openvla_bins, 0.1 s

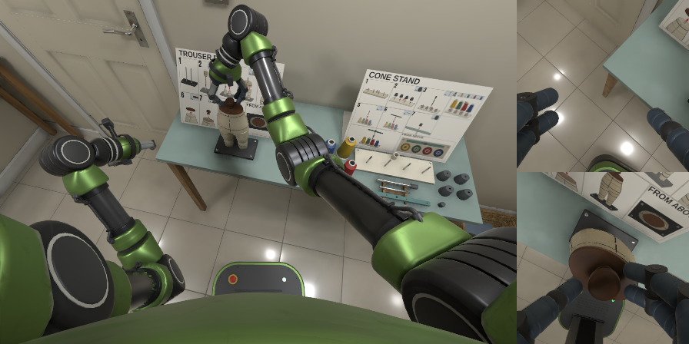R -94 -231 746, -2 42 91, 93 -34 17, 37, tips 0 -28 145, 12 27 147, -12 27 146. L -375 -59 709, -21 0 98, 91 -37 20, 82, tips 0 50 145, 12 -49 146, -12 -49 147. Base. Camera 1595, 0 -46 -89

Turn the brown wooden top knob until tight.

128 128 128 128 128 128 76 128 128 128 128 128 128 128 128 128 128 128 128 128 128 128 165 128 128 128 128 128 128 128 128 128 128 128 128
